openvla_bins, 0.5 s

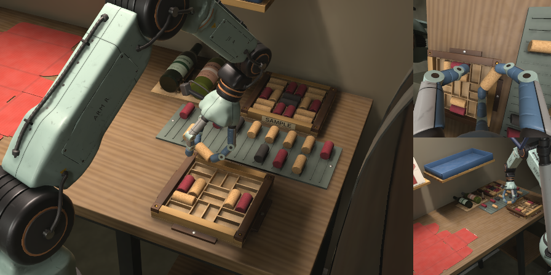R -12 26 1316, -39 79 47, 67 -10 74, 55, tips 0 -35 146, 31 18 147, -31 17 147. Base. Camera 915, 3 -78 -62

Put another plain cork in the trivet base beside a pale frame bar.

131 141 113 152 77 78 72 128 128 128 127 128 128 128 128 128 128 128 128
